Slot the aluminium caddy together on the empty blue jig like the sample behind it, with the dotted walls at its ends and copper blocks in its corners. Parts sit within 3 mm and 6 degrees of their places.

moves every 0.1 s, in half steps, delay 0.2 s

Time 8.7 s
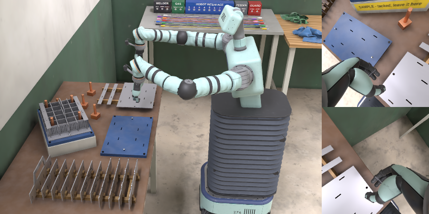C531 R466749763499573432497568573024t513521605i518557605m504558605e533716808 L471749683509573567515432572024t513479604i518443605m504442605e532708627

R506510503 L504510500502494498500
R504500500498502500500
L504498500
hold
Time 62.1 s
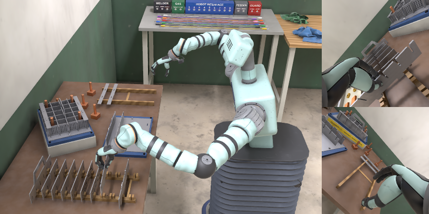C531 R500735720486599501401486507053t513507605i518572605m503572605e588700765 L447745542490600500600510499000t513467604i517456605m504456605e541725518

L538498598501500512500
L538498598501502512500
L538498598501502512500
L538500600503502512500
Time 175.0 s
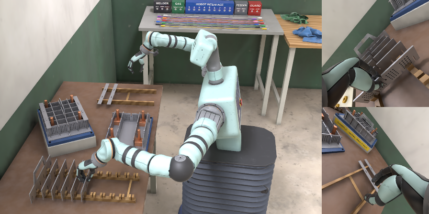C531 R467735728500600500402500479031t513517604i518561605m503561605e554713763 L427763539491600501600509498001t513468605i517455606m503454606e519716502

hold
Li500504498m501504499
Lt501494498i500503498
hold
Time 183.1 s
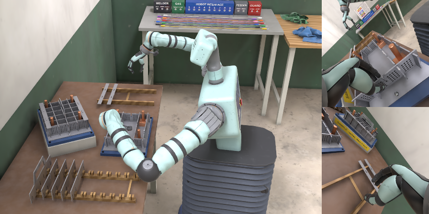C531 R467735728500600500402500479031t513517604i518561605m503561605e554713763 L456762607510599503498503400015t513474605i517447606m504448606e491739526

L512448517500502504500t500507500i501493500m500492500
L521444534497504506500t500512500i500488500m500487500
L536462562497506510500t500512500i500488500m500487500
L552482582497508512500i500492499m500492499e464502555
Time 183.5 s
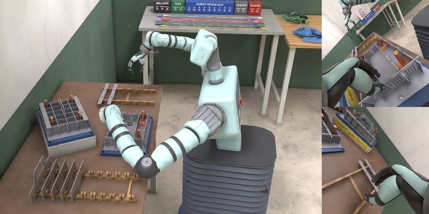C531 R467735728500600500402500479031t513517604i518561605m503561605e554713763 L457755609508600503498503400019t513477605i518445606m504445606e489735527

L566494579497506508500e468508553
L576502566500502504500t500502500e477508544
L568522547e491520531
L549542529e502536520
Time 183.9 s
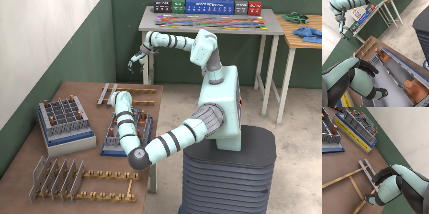C531 R467735728500600500402500479031t513517604i518561605m503561605e554713763 L467750624502600499493500400042t513488605i518433605m504433605e482733537

L529558515e511550511
L511564509e515554508
L503554510e513544511
L502540516500500502500e508532517
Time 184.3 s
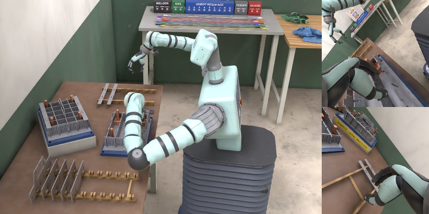C531 R468735728500600500402500479031t513517604i518561605m503561605e554713763 L478759632501600500493500400044t513489605i518433605m504432605e481740541

L504520517
L505504515
hold
hold
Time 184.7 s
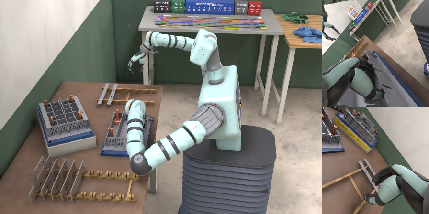C531 R467735728500600500402500479031t513517604i518561605m503561605e554713763 L478768636500600500493500400044t513489605i518433605m504432605e483747544

L500498484m500498501
L499496470
L500496460
L499498456
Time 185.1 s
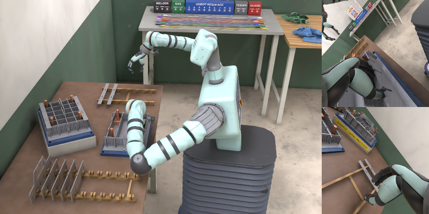C531 R467735728500600500402500479031t513517604i518561605m503561605e554713763 L478768635500600500493500400043t513489605i518433605m504433605e483747544

L498498464
L499498474
L500498480
L501498486
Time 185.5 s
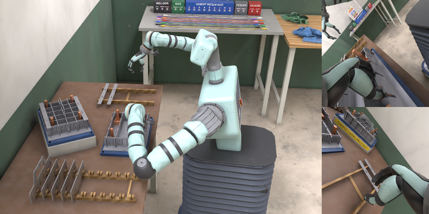C531 R467735728500600500402500479031t513517604i518561605m503561605e554713763 L478768627500600500493500400044t512489605i518433605m504432606e487745536

L501496492
hold
Lt500502500
L502498498
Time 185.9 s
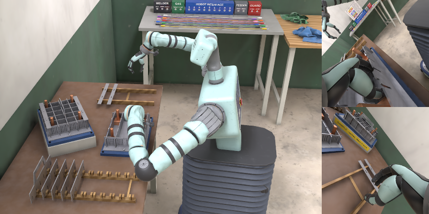C531 R467735728500600500402500479031t513517604i518561605m503561605e554713763 L477768624500600500493500400043t512488605i518433605m504432606e488745533

hold
hold
Lt501503499
L502498496
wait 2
L501484506
L503464514t501504501e482488520
L503444512t500501501
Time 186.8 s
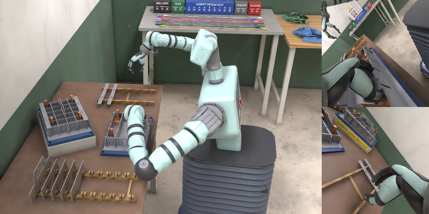C531 R467735728500600500402500479031t513517604i518561605m503561605e554713763 L477768624500600499493499400044t513488604i518433605m504432606e488745533

L499430510t500499501
L479432510
L455446511
L428470515t499499500
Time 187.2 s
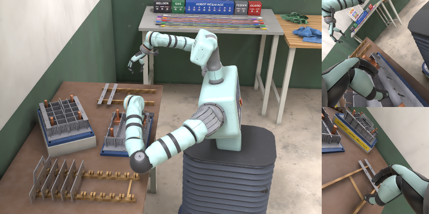C531 R467735728500600500402500479031t513517604i518561605m503561605e554713763 L477755627500600500493500400045t513490605i518433605m504432606e483738537

L410490517
L404498518500500500500e479506550
L408504519
L434526513
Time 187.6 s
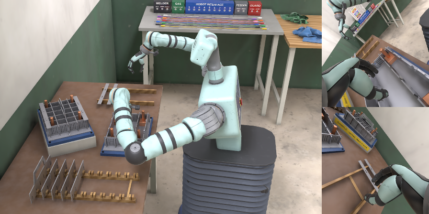C531 R467735728500600500402500479031t513517604i518561605m503561605e554713763 L459750631501600500493500400045t513489605i518433605m504432606e478732543

L463550508
L485562505
L500562504
L503550510
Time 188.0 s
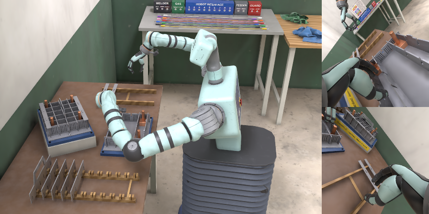C531 R467735728500600500402500479031t513517604i518561605m503561605e554713763 L447758634501600499492499400045t512489605i518433605m504432606e476736551

L504536517
L504518517
L503504514
hold
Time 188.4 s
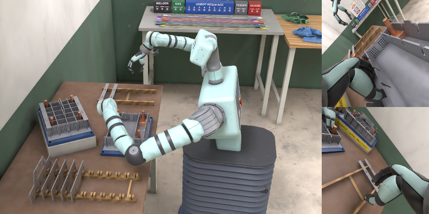C531 R467735728500600500402500479031t513517604i518561605m503561605e554713763 L447768637501600499493499400045t512489605i518433605m504432606e478743554

L502496498
L502496484
L501498470
L498498460
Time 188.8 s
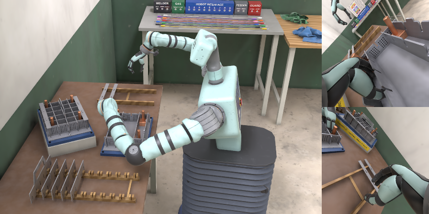C531 R467735728500600500402500479031t513517604i518561605m503561605e554713763 L447769638501600499493499400044t512489605i518433605m504433606e478743555

L498496458
L500496464
L501498472
L500498480
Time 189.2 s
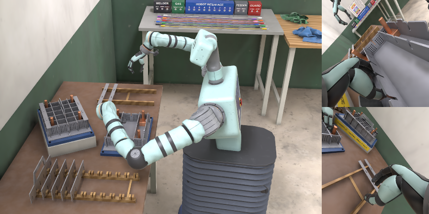C531 R467735728500600500402500479031t513517604i518561605m503561605e554713763 L446768630500600500493500400044t512489605i518433605m504432606e479743549

L499496486
L501498490
hold
hold
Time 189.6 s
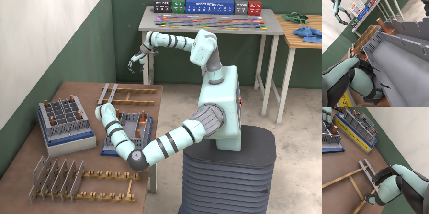C531 R467735728500600500402500479031t513517604i518561605m503561605e554713763 L446768627500600499493499400043t513488605i518433605m504432606e481743545

Lt501503499
L500496498t501498500i500503501m500503500
L501482506t500492500i500508500m500509500
L503464514t500489500i500512500m500513499
L503436514502500500500t500492500m500509500
L501414506t500496499i500503499m500501499e482458514
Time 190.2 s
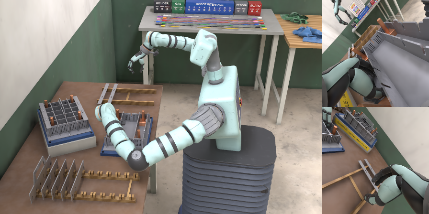C531 R467735728500600500402500479031t513517604i518561605m503561605e554713763 L446767627501600499493499400036t513485605i518436606m504436606e480742546

L500406496500496500500t499500500i500502500m500502500
L496414481500488500500t500501500i499500500m500501500
L488446459502478500500t500497500i500503500m500502500
L482480440502470502500t500499500i500502500m500502500
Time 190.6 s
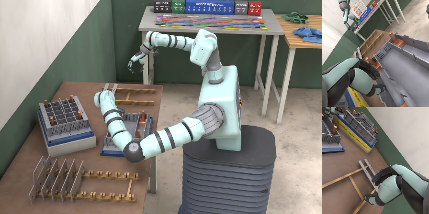C531 R467735728500600500402500479031t513517604i518561605m503561605e554713763 L446751629500600500494500400021t513477604i518444605m504443605e477733548

L479496431502466502500t500499500i500501500m500501500
L481498432502466500500t500495499i500503499m500502499
L481498432502466500500t500501500i500499500m499500500
L481498432502466502500t500497500i500502500m500501500
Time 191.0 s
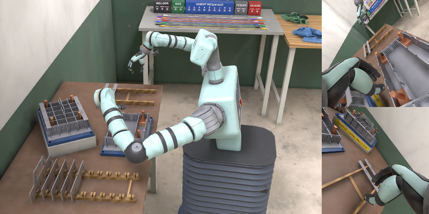C531 R467735728500600500402500479031t513517604i518561605m503561605e554713763 L442744618499600501515501401017t513476604i518446605m504446605e480728537

L481498434502466502500t501496499i500503500m500502500
L481498434500466502500
L481498432500466502500t500500501i500499500m500500501
L481498432500466502500t499503501e532496465
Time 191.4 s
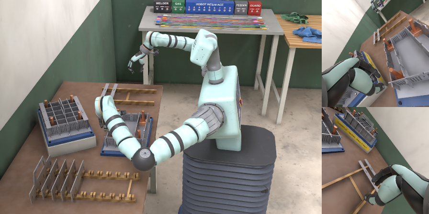C531 R467735728500600500402500479031t513517604i518561605m503561605e554713763 L437744603498600502540503408013t513473604i518448605m504447605e488726526

L481498434502466502500m500499500
L481498434502464502500
L483498434500464502500
L483498434500466502500
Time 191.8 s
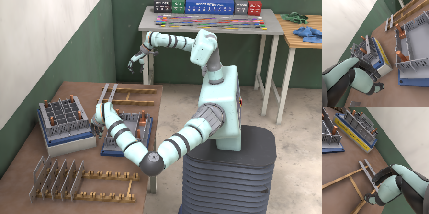C531 R467735728500600500402500479031t513517604i518561605m503561605e554713763 L432745588496600503563504422014t513473604i518448605m504447606e495724517

L481498434502466502500
L481498434502466502500
L481498434500466502500
L481498434500466502500
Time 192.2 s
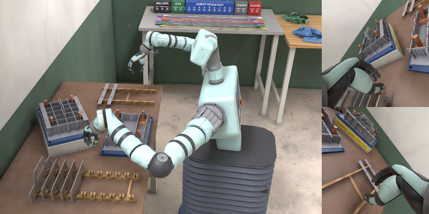C531 R467735728500600500402500479031t513517604i518561605m503561605e554713763 L428745573494600502581506442014t512474604i518447605m504447605e502720511

L483498434502466502500
L483498434502464502500
L481498434500464502500
L481500434500466502500
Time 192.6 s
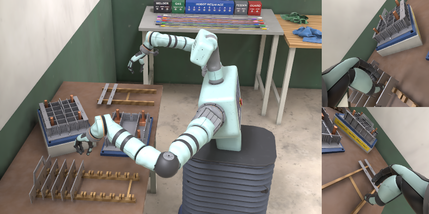C531 R467735728500600500402500479031t513517604i518561605m503561605e554713763 L423745559493600502593508465014t512474604i518447605m504447605e508717507

L482508440500468502500
L485518446500472502500
L493528467500484500500
L499530488500494500500
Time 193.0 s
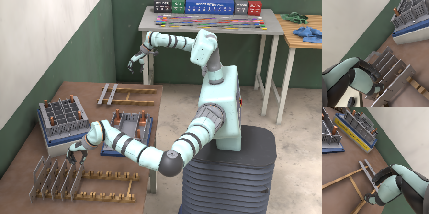C531 R467735728500600500402500479031t513517604i518561605m503561605e554713763 L419746544491600501599509490014t512474604i518447605m504447605e510714506

L502518498
hold
hold
hold
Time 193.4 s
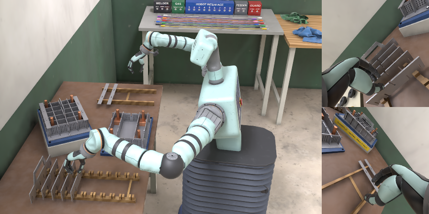C531 R467735728500600500402500479031t513517604i518561605m503561605e554713763 L417752540491600500600509498014t512474604i518447605m504447605e511716506

hold
hold
L502496502
hold
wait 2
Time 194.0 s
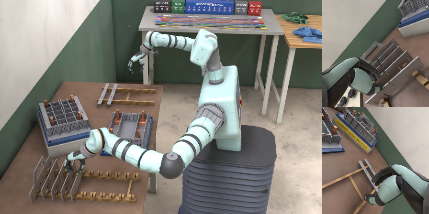C531 R467735728500600500402500479031t513517604i518561605m503561605e554713763 L417752540491600500600509498014t512474604i518447605m504447605e511716506

L502512498
L502526496
L502532498
L502532498
L502526498
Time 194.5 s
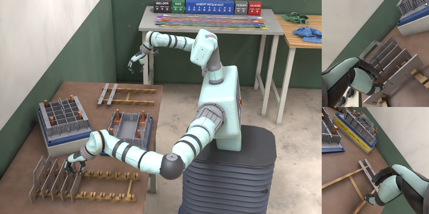C531 R467735728500600500402500479031t513517604i518561605m503561605e554713763 L417755540491600500600509498014t512474604i518447605m504447605e511718506

L504522498
L504512500
hold
hold
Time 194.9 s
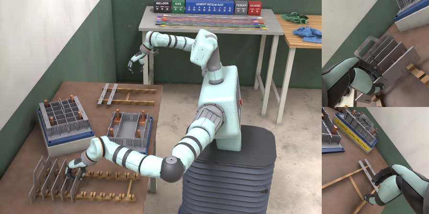C531 R467735728500600500402500479031t513517604i518561605m503561605e554713763 L417762540491600500600509498014t512474604i518447605m504447605e511721505

Lt500497500i500501500m500502500
Lt500495500i500504500m500505500
hold
Lt500496500i500504500m500505500
Lt500496500i500504500m500505500
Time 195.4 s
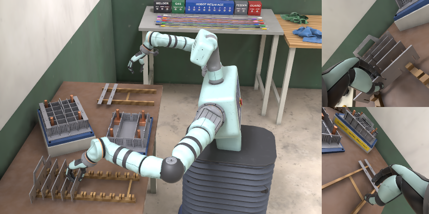C531 R467735728500600500402500479031t513517604i518561605m503561605e554713763 L417763540491600500600509498009t513471604i518449605m504450605e511721506

Lt500496500i500504500m500505500
Lt500496500i500504500m500503500
Lt500501500i500504500m500500499
Lt500497499i500501500m500502499
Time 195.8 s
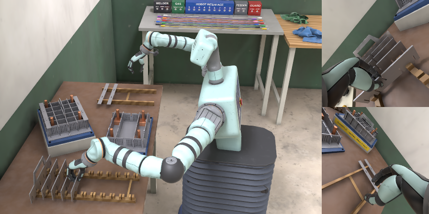C531 R467735728500600500402500479031t513517604i518561605m503561605e554713763 L417762540491600500600509498001t513468605i518454605m503454606e511721506

Lt501492497i500503498m500504498
hold
hold
hold
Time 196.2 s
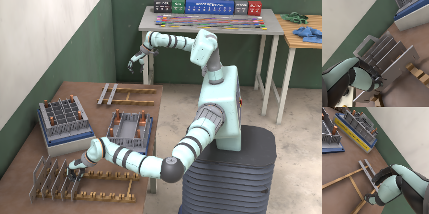C531 R467735728500600500402500479031t513517604i518561605m503561605e554713763 L417763540491600500600509498000t513467604i518455605m503455605e511721506

L502478500504500500500i499503499
L502456498506500499500
L502430498506498499500
L504412500504500500500
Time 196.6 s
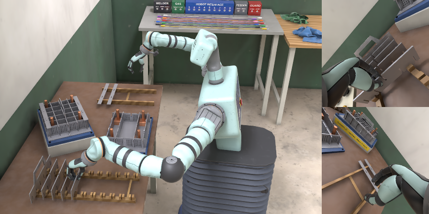C531 R467735728500600500402500479031t513517604i518561605m503561605e554713763 L417760540491600502600509498000t513467604i518455605m503454605e512720505

L508404505500504500500
L515408510500510500500
L528440519500522500500
L540474526500532500500
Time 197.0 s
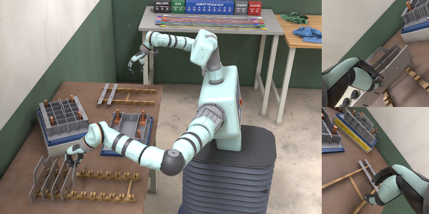C531 R467735728500600500402500479031t513517604i518561605m503561605e554713763 L418742540492600504600508496000t513466604i517454605m503455605e511713506

L545492529500534500500
L547498531500536500500e523494490
L547498533502536500500e517496494
L544498539502536498500e513498495
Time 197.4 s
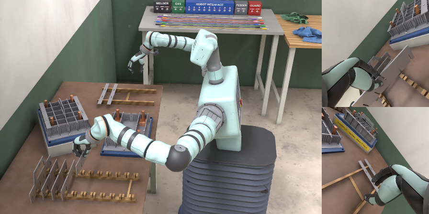C531 R467735728500600500402500479031t513517604i518561605m503561605e554713763 L426736546492600505596509474000t513466604i517454605m503455605e516707504

L544498545500538498500
L543498551500538498500
L540498560502536500500
L539498568502536500500
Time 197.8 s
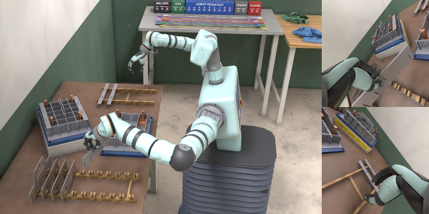C531 R467735728500600500402500479031t513517604i518561605m503561605e554713763 L435736556495600507585508448000t513466604i517454605m503455605e520705503

L536498578500536498500
L533498586500536498500t499493498i500505499m500502500
L530496596502536498500
L530496602502536500500
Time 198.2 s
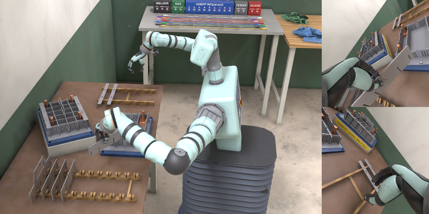C531 R467735728500600500402500479031t513517604i518561605m503561605e554713763 L443736571497600508568508427000t513466604i517454605m503455605e515710504

L526496603502534500500
L524496603502532500500
L524496603502530500500
L524496603502530500500
